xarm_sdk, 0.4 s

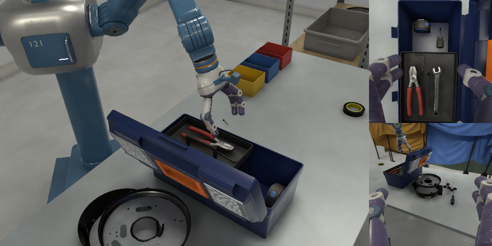R 543 -254 370, 41 90 -14, 91 -40 8, 126, tips 0 -75 146, 12 74 147, -12 74 147. L 633 513 273, 24 27 -93, 68 -73 -4, 85, tips 0 51 146, 12 -51 146, -12 -51 146. Camera 1366 344 853, -79 7 -61, 12 99 -5
right.set_servo_cartesian([543.5, -254.4, 369.6, 149.8, -80.6, 96.2])
right.set_gripper_position(850)
right.move_thumb(0.0, -74.9, 145.6)
right.move_index(11.5, 73.6, 146.7)
right.move_middle(-11.5, 73.7, 146.7)
left.set_servo_cartesian([632.5, 513.1, 273.2, -177.8, -21.1, 42.0])
left.set_gripper_position(571)
left.move_thumb(0.0, 50.8, 145.7)
left.move_index(11.5, -51.2, 146.3)
left.move_middle(-11.5, -51.0, 146.4)

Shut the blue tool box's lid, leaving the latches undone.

right.set_servo_cartesian([543.7, -254.5, 369.3, 149.7, -80.6, 96.2])
left.set_servo_cartesian([676.4, 469.1, 344.8, -176.2, -30.2, 43.7])
left.set_gripper_position(584)
left.move_thumb(0.0, 52.6, 145.7)
left.move_index(11.5, -51.4, 146.1)
left.move_middle(-11.5, -51.5, 146.3)
